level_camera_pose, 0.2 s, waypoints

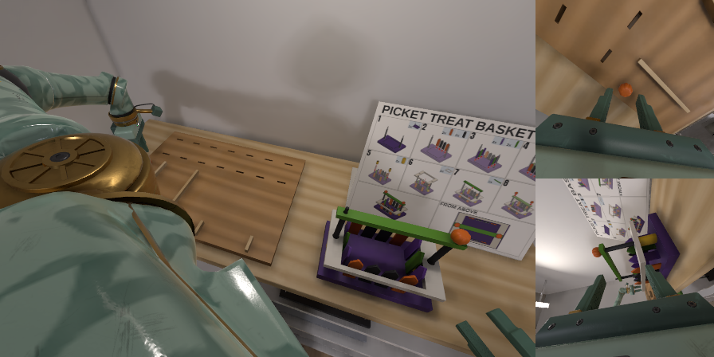R 349 440 85, -30 0 95, 0 100 -1, 70. L -398 486 565, -1 100 -2, 19 -1 -98, 42. Base. Head 54 47. Camera 1370, 0 73 69, 100 0 0
R587610271470500595500600499070 L400621391499600498519499402042 B500500500 E500500

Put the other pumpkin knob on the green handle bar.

L401621391499600498513499401042
